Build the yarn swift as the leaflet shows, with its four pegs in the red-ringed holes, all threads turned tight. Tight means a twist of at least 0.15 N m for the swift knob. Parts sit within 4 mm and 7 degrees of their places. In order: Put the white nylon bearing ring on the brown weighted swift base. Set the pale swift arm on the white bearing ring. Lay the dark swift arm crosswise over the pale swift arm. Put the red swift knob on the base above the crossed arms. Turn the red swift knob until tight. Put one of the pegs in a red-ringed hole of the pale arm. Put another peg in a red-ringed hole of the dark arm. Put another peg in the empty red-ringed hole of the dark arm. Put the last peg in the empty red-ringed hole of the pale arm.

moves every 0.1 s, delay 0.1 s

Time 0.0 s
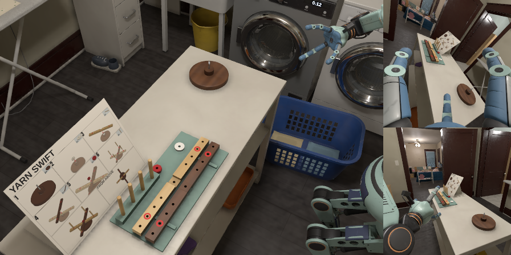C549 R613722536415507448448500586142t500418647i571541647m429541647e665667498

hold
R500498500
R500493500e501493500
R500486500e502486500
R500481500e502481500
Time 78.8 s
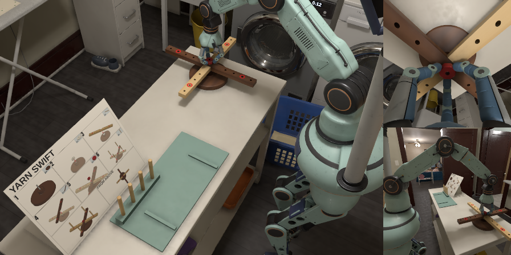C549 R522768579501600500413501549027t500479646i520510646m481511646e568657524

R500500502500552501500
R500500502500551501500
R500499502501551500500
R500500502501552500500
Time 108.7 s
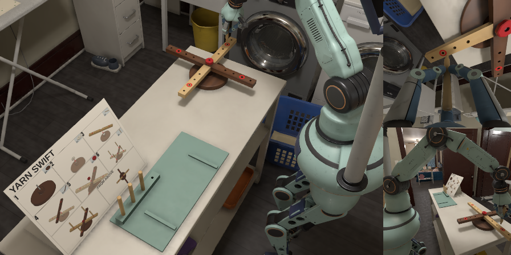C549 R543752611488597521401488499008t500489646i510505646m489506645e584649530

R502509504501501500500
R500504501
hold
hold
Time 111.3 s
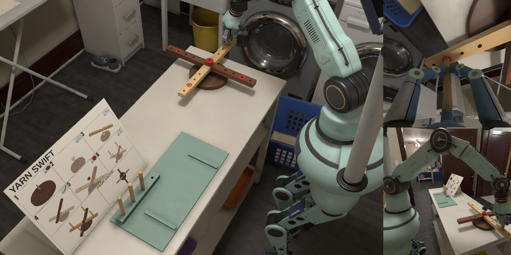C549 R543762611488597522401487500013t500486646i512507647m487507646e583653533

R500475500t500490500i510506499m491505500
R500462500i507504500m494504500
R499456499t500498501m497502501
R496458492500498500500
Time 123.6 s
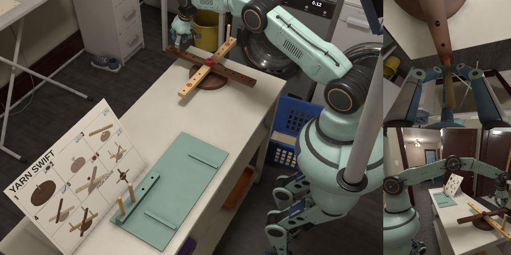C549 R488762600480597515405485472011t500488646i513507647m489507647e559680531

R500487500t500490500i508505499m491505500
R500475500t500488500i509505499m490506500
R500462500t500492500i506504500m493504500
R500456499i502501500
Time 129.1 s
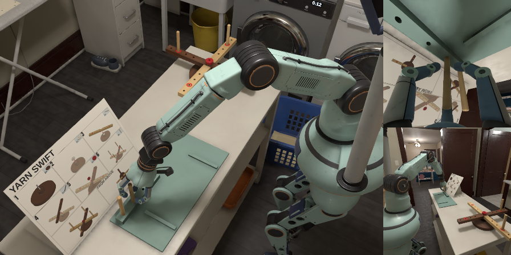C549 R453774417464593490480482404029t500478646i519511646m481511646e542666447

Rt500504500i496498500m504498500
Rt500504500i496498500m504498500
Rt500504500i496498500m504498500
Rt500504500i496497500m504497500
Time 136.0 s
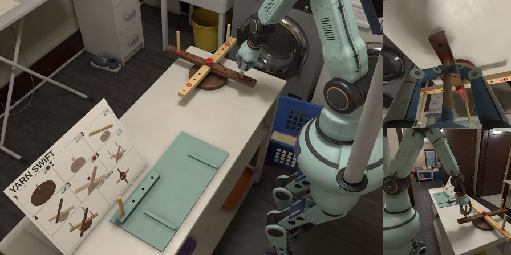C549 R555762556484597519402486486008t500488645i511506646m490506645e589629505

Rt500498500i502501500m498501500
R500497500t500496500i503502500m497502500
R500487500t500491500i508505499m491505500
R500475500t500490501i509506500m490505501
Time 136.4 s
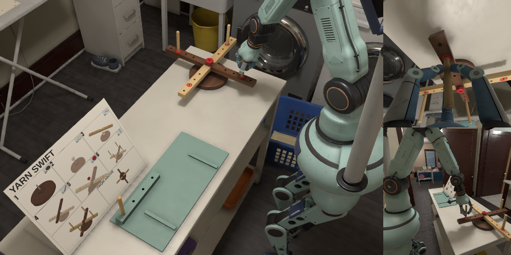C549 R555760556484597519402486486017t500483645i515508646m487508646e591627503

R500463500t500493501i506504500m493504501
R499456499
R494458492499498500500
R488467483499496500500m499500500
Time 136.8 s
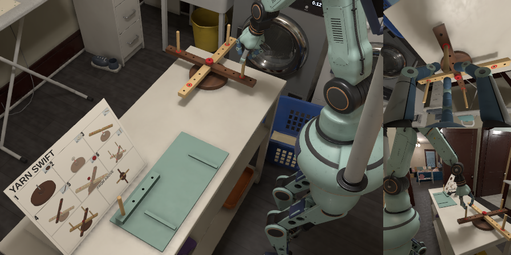C549 R554742555483597519402486485031t500476646i521512646m480512646e598621492

R477476469499494501500
R469484457499493502500
R465490450499491502500
R463495447499489502500
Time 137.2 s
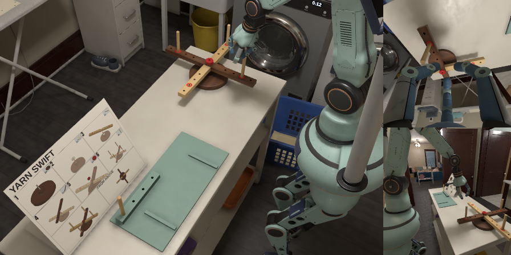C549 R542734538480597517405484475032t500476646i521512646m479512646e602618482

R463499447499488502500
R463500448499488502500
R463502447499487502500
R462503447499486501500
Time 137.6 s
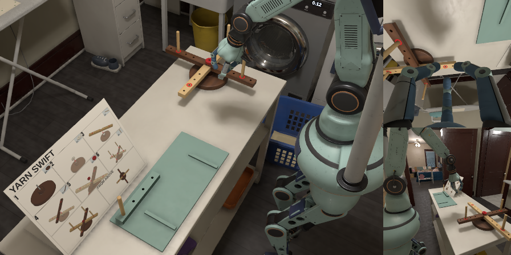C549 R525734515475596512411483458032t500476646i521512646m479512646e600617478

R463504447499485501500
R463505446499484502500
R463506447500484502500
R462506447500484502500
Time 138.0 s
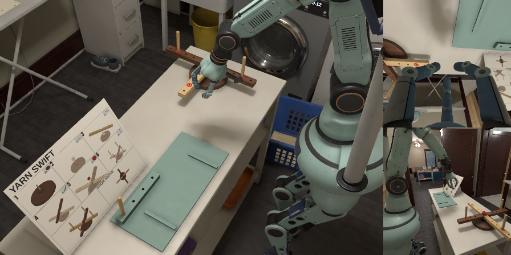C549 R509735492472596507423482439032t500476646i521512646m479512646e592620476

R462507446500484502500
R462507446500484502500
R462507446500485502500
R463508447500485502500
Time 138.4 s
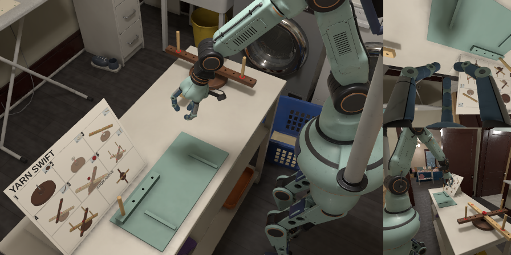C549 R492738469469595501440482422032t500476646i521512646m479512646e579625471

R463508447500485502500
R463508448500485502500
R463508447501486502500
R463508447501487502500
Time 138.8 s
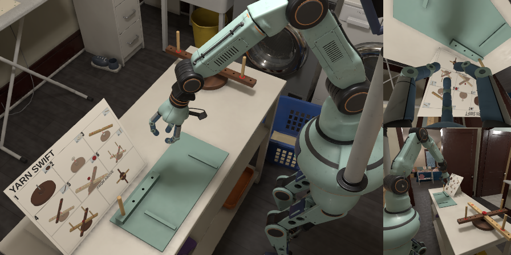C549 R476741446468595496458482411032t500476646i521512646m479512646e566633463

R463509447500487502500
R463510447500488503500
R463510448500489503500
R464510450500491503500
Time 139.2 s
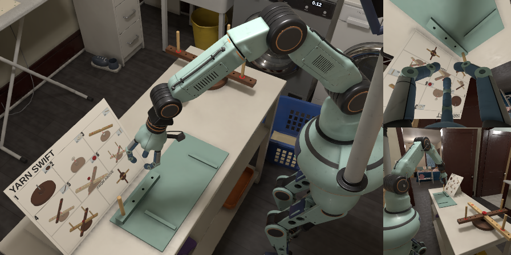C549 R459744423466594491475482405032t500476646i521512646m479512646e554646452

R467511453500492502500
R473512461499494502500
R482513474499496502500
R490511488
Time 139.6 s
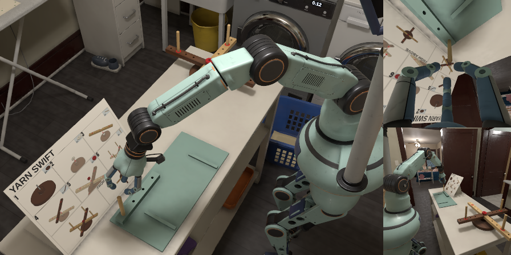C549 R447749406466593488484482403032t500476646i521512646m479512646e545662443

R496507496
hold
hold
hold
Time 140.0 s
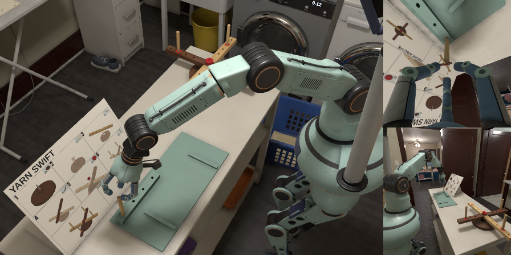C549 R446750405465593488485482403032t500476646i521512646m479512646e544664443

R500508500
R499517500
R499527500
R500534500
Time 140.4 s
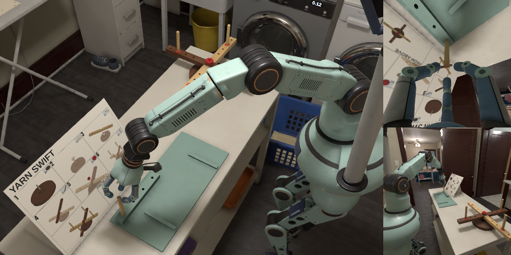C549 R446757405465593488485482403032t500476646i521512646m479512646e543667442

R500538500
R500536500
R500526501
R500517501
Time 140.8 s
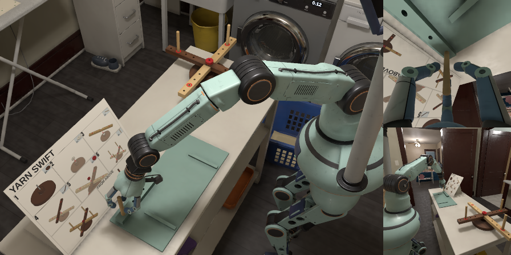C549 R446772405465593488485482403032t500476646i521512646m479512646e540674441

R500508500
hold
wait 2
Rt500505500i496498500m504498500
R500500501
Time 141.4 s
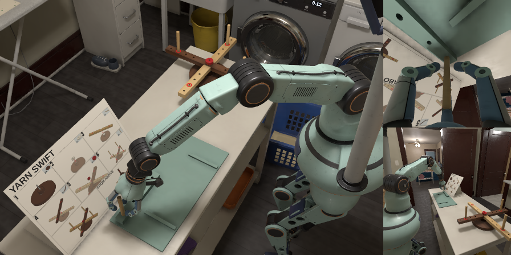C549 R446774405465593488485482403032t500476646i521512646m479512646e539675441

Rt500505500m504498500
Rt500505500i496498500m504498500
Rt500505500m504498500
Rt500505500i496498500m504497500
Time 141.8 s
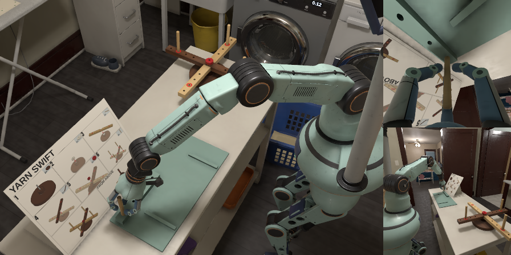C549 R446774406465593488485482403020t500483647i516509646m484509647e539675441

Rt500505500i496498500m504497500
Rt500505500i496498500m504497500
Rt500505500i496498500m505498500
Rt500503498i496497498m505497497
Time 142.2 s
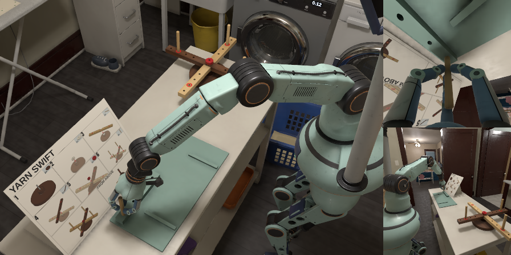C549 R446774406465593488485482403012t500488647i513508647m487507647e539675441

Rt500511493i486491491m515491490
Rt500518488i477486483m523486482
R499495500501500497500t500520487i475486481m525486481
R497486499504500491500t500519488m524487482
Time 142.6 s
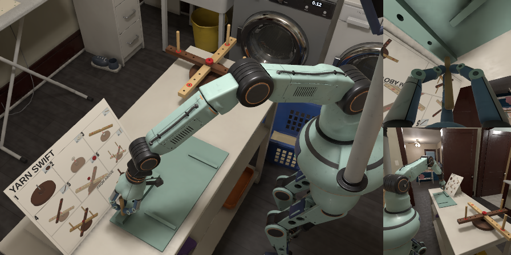C549 R446774406466593488485482403008t500490645i511507646m489505646e539676441

R499479503504500490500t500518489m524487483
R503477509502501494500i476485482
R508478520500503498500
R513482533500504499500
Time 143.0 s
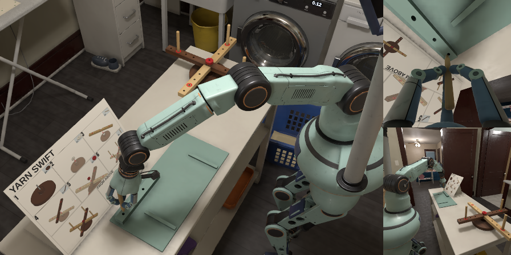C549 R447765408476597492482487402007t500490645i511507646m490505645e539674443

R516486542500505499500
R517489546500507499500
R517491547500508499500
R517492547501508499500
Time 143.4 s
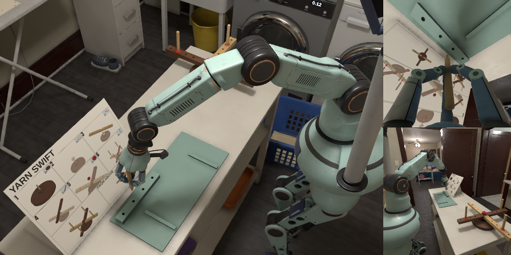C549 R454759427476597494473487405007t500490645i511507646m490505645e545658453

R518493548501509499500
R518494548500510499500
R518495548500510499500
R518495549501510499500
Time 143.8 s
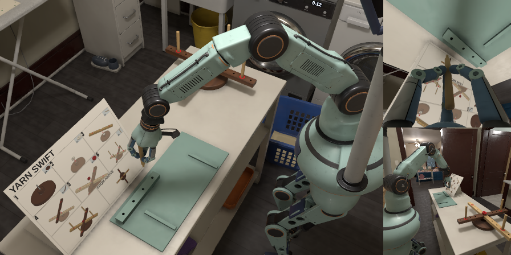C549 R463756448476597497459487409007t500490645i511507646m490505645e551648463

R518496548501511499500
R519496549500511499500
R518496548500511499500
R518496548501511499500
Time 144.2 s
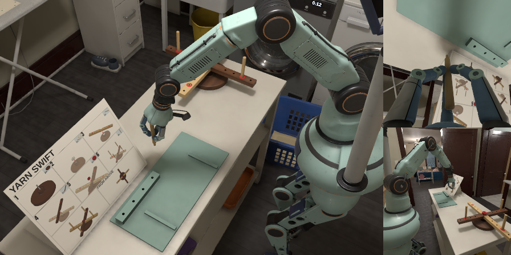C549 R471755470477597501445488417007t500490645i511507646m490505645e556642472

R518497548501511499500i476484482m524488483
R518497549501511500500
R518497548501511500500
R519497548501511500500
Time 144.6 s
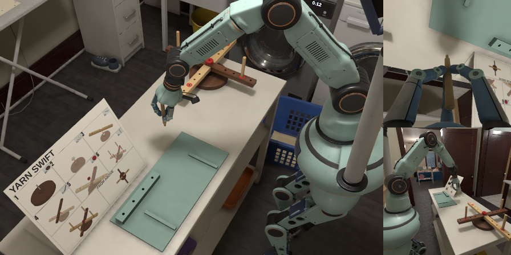C549 R479753491477597506432488428007t500490645i511507646m490506645e561638480

R518497548500510500500
R518498549500510500500
R518498549501510500500
R518498548501509500500
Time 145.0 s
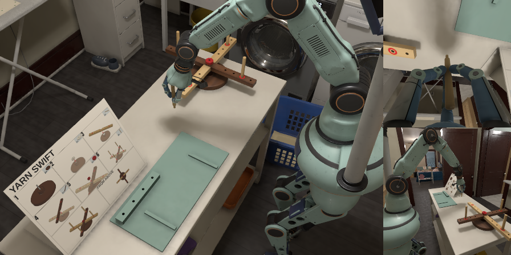C549 R488752513478597509422488439007t500490645i511507646m490506645e566636488

R518499547501507500500
R518500548501507501500
R517501544501506501500
R515502538500505500500
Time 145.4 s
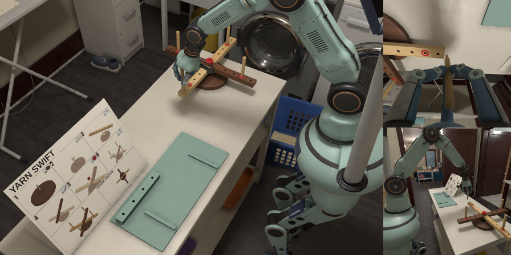C549 R496752534478597512415487448007t500490645i511507646m490506645e569636496

R510505528
R505507515501501500500
R502507506501501500500
hold
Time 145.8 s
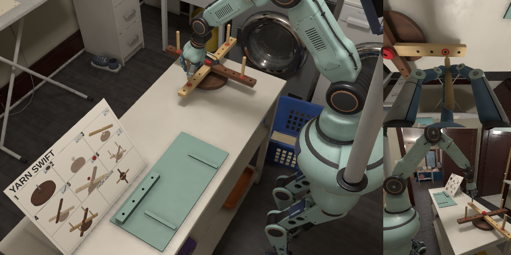C549 R500754544479597513413487452007t500490645i511507646m490506645e569638500

hold
hold
R500504501499500500500
R501508503498500501500
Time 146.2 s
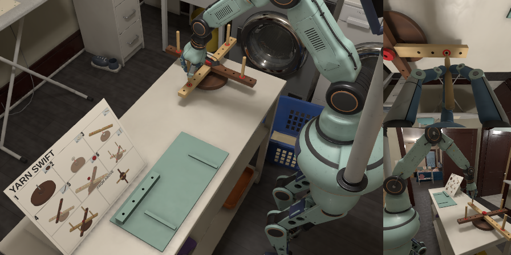C549 R500755544479597513413487452007t500490645i511507646m490506645e569639500

R501508502498500501500i476484481m524489484
R500506501
R500506500
R500505500
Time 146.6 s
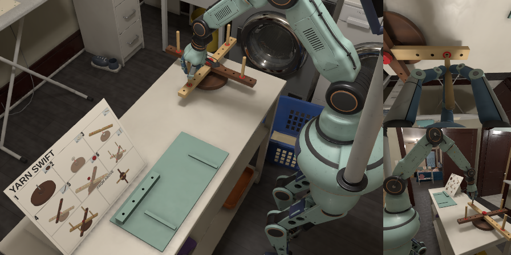C549 R500758545478597511413486452007t500490645i511507646m490506645e568640502

R500503500
hold
hold
R500504500
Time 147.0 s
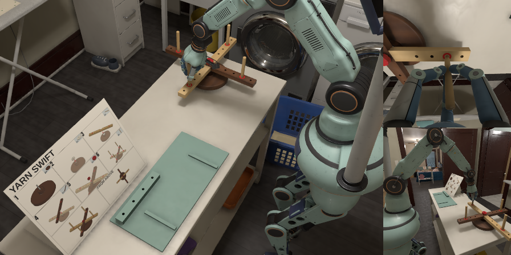C549 R500759545478597511413486452007t500490645i511507646m490506645e567641502

R500507500
R500507500
R500505500
R501503500
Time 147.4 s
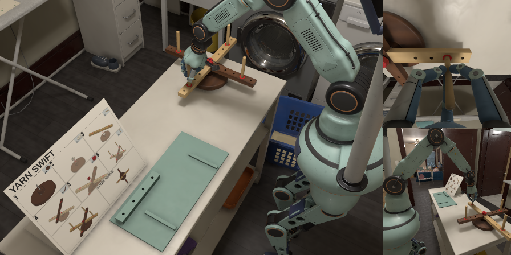C549 R500762545478597511413486452007t500490645i511507646m490506645e566642503

hold
R500500500
hold
hold
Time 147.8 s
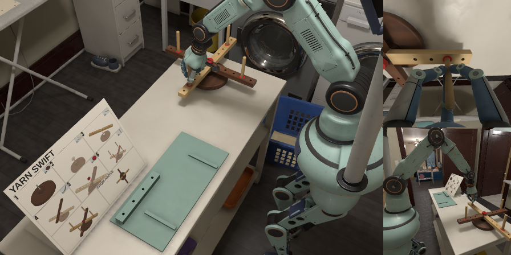C549 R500762545478597511413486452007t500490645i511507646m490506645e566642503

hold
hold
hold
hold
hold
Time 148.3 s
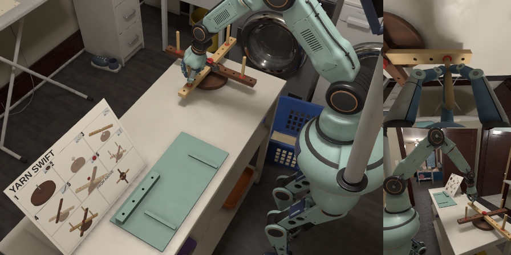C549 R500762545478597511413486452007t500490645i511507646m490506645e566642503

hold
Rt501517490m522489485
Rt500508496i488492493m511494494
R500499500t500499500i500500501m500500501
Rt500498500i502501500m498501500
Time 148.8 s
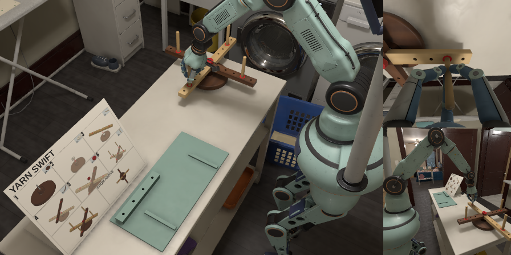C549 R500762545478597511413486452009t500489646i512507646m489506646e566642503

R500497500t500496500i503502500m497502500
R500490500t500488500i510506499m490506499
R500480500t500474500i522513499m478513500
R500468500t500478500i518510500m481511500
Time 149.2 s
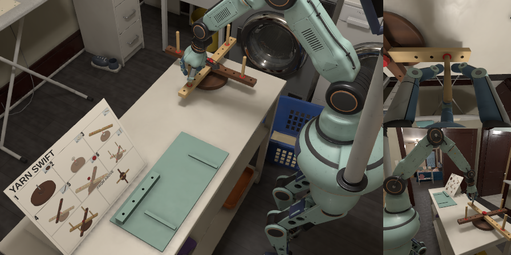C549 R500757545478597511413486452032t500476646i521512646m480511646e568640502

R501459499i511507501m487508501
R504456498t500496500
R509460495501500501500
R521469487502500502500
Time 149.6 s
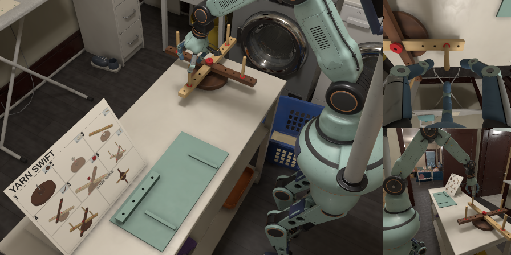C549 R502739544477597512413485452060t500462646i533519647m467519647e577631496

R534477478503500502500
R541486474503500503500
R542493474503500503500
R538498477502500502500
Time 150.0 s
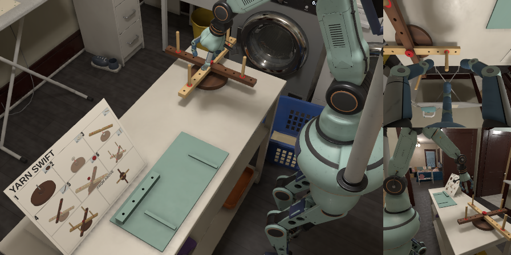C549 R519732533472595517414484451060t500462646i533519647m467519647e593620485

R530501482501500501500
R518505490501500500500
R508508495
hold
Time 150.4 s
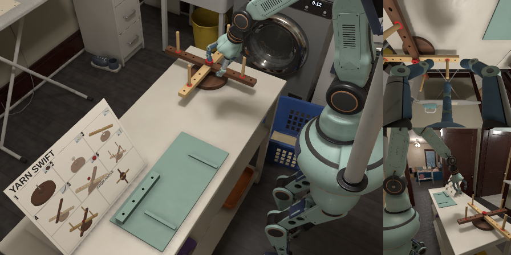C549 R528734528471594518414483451060t500462646i533519647m467519647e600618480

hold
R500500500
hold
hold
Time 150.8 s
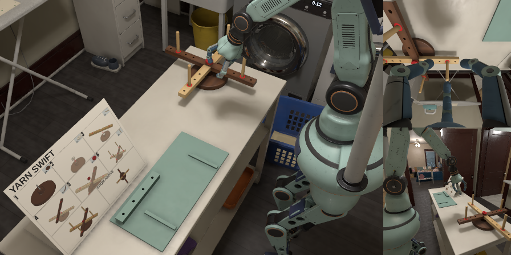C549 R528735528471594518414484451060t500462646i533519647m467519647e599618480

hold
hold
hold
hold
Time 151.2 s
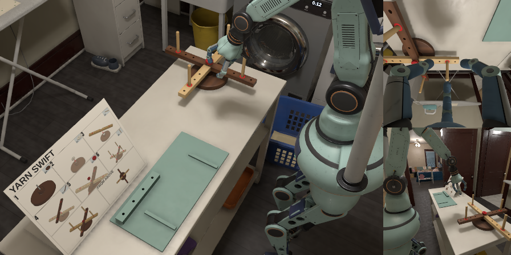C549 R528735528472594518414484451060t500462646i533519647m467519647e599618480

hold
